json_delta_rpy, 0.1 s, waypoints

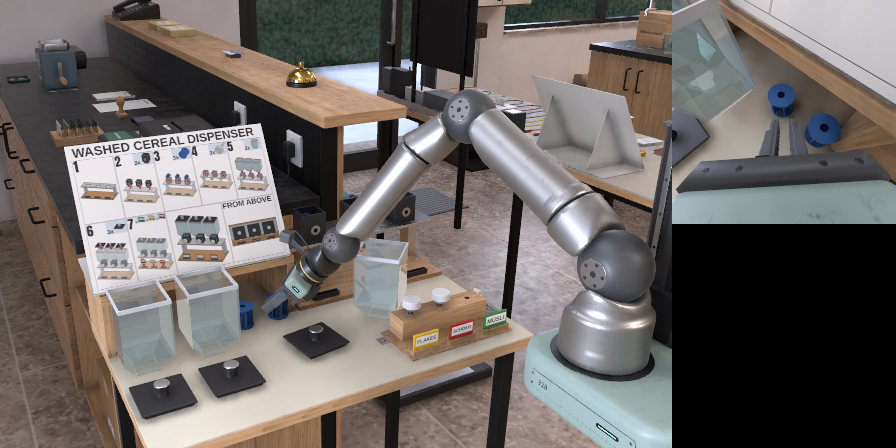R 399 -576 57, 53 -46 -71, -65 -76 1, 13. Base. Camera 922 714 809, -43 -82 -38, -88 47 0

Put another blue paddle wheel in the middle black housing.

{"arm": {"position": {"x": 0.8, "y": -0.2, "z": -2.7}, "rotation": {"roll": 0.4, "pitch": -0.6, "yaw": -0.5}}, "base": {"forward": -0.5, "left": 0.0, "turn_left": 0.0}}
